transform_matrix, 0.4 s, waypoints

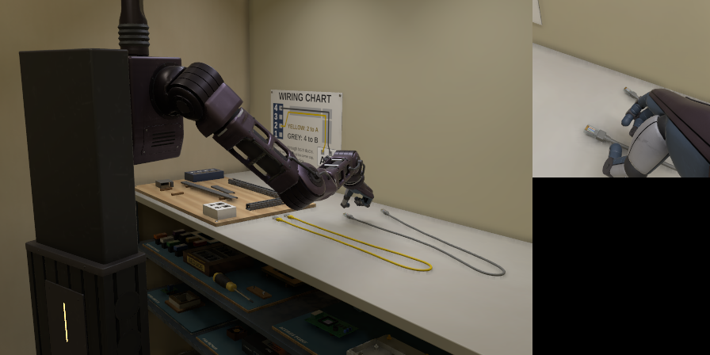R 632 -241 894, 17 39 -91, 91 -41 0, 15, tips 14 20 90, 14 59 91, 5 36 62, -8 34 56, -18 33 50. Base. Camera -735 -927 1287, 79 58 -20, 59 -81 0
matrix: 0.369 0.914 0.171 0.632 0.827 -0.406 0.389 -0.241 0.425 -0.002 -0.905 0.894; gripper: 0.015; thumb: 0.014 0.020 0.090; index: 0.014 0.059 0.091; middle: 0.005 0.036 0.062; ring: -0.008 0.034 0.056; little: -0.018 0.033 0.050
base: 0.000 0.000 0.000

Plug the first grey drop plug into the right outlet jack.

matrix: 0.352 0.924 0.151 0.653 0.846 -0.383 0.370 -0.225 0.400 -0.002 -0.916 0.849
